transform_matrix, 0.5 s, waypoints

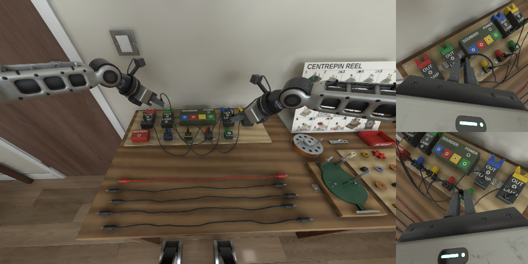R 505 -145 130, 44 47 -77, 73 -68 0, 11. L 576 156 153, 47 -44 -77, -69 -73 0, 10. Base. Head 0 47. Camera 119 0 464, 68 0 -73, 0 -100 0
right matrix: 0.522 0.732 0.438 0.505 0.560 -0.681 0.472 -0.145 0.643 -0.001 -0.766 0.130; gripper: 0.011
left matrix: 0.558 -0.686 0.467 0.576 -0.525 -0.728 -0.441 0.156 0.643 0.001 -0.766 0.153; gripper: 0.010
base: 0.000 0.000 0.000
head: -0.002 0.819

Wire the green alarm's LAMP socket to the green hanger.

right matrix: 0.522 0.732 0.438 0.506 0.560 -0.681 0.472 -0.146 0.644 -0.001 -0.765 0.085; gripper: 0.000
left matrix: 0.558 -0.686 0.467 0.575 -0.527 -0.727 -0.440 0.157 0.641 -0.001 -0.767 0.092; gripper: 0.000
base: -0.001 0.000 0.000
